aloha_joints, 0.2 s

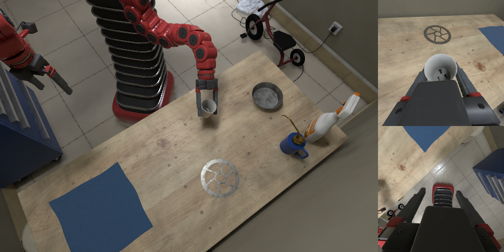R joints 20 37 -30 5 21 -39 48, 587 90 361, 0 0 -100, 0 -100 0, 80. L joints 73 3 -2 28 39 -29 -32, 454 553 98, 77 20 -61, 41 -88 24, 59. Torso joints 807. Camera 856 556 925, -37 -8 -93, -19 98 -1
[1.280, 0.044, -0.033, 0.488, 0.688, -0.510, -0.559, 0.74, 0.342, 0.649, -0.519, 0.080, 0.366, -0.687, 0.842, 1.00, 0.807]

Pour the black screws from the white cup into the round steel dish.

[1.318, 0.049, -0.052, 0.485, 0.603, -0.489, -0.398, 0.62, 0.342, 0.649, -0.519, 0.080, 0.365, -0.687, 0.842, 1.00, 0.807]
